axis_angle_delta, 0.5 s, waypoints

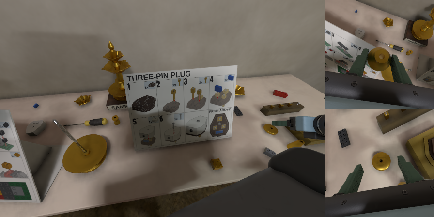R 319 -599 82, 57 -25 -78, -42 -91 -1, 73. L 500 303 339, 68 -6 -73, -8 -100 0, 47. Base. Head -20 46. Camera 206 -27 484, 65 -24 -72, -34 -94 0

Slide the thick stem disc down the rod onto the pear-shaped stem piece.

right position: 2.3 -1.0 -5.9; rotation: 0.25 0.66 -0.71 0.7
left position: 0.0 0.0 0.1; rotation: -0.10 -0.99 -0.04 0.1; gripper: 3.7
base: 0.0 0.0 0.0
